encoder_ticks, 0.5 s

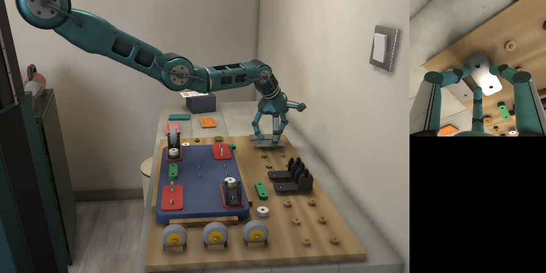R joints -28 52 39 8 -52 167, 622 307 848, 0 0 -100, -79 -62 0, 44, tips 0 -28 152, 29 17 153, -26 15 152. Torso joints 658. Base. Camera 497 -789 1323, -8 91 -40, 100 8 -1
1725,2639,2494,2140,1459,3953,44,0,-28,152,29,17,153,-26,15,152,658,0,0,2048

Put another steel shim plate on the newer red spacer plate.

1725,2636,2518,2138,1438,3957,29,0,-25,151,19,11,150,-20,12,150,658,0,0,2048
